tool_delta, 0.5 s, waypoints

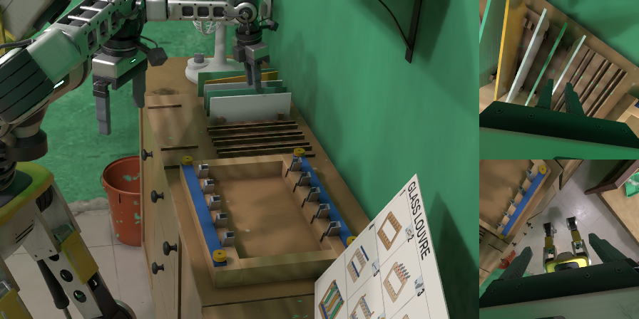R -180 615 1218, 0 100 0, -38 0 -92, 110. L 78 820 1839, 15 99 6, 49 -2 -87, 23. Base. Camera 941, 2 50 87, 100 -5 0

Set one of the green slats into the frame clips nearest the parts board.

R500500500 L557345518497505530500 B500500500
